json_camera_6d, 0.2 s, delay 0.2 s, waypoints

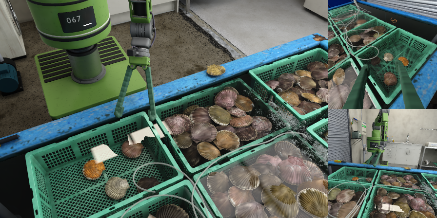R -107 23 974, -9 99 9, -99 -10 10, 106. Camera 1222, 0 -68 -73
{"arm": {"position": [-0.107, 0.023, 0.974], "rotation": [-0.108, 0.077, -0.991, -0.990, -0.098, 0.101], "gripper": 0.106}}

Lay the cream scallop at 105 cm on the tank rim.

{"arm": {"position": [-0.161, 0.102, 0.949], "rotation": [-0.279, 0.039, -0.959, -0.925, -0.277, 0.258], "gripper": 0.106}}
